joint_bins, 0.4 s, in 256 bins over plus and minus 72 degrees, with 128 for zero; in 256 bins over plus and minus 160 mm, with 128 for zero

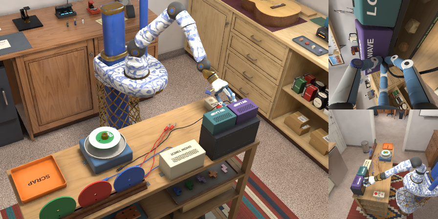R joints -42 35 -36 109 -2 -17 -131, 686 113 181, 87 1 -49, -45 42 -79, 6, tips 0 -11 144, 9 7 145, -9 7 144. Torso joints 542. Base. Camera 1528 -1180 1385, -55 53 -64, 66 75 5

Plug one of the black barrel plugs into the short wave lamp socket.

129 128 129 127 127 128 128 50 128 128 128 128 128 126 128 128 128 128 128 128 128
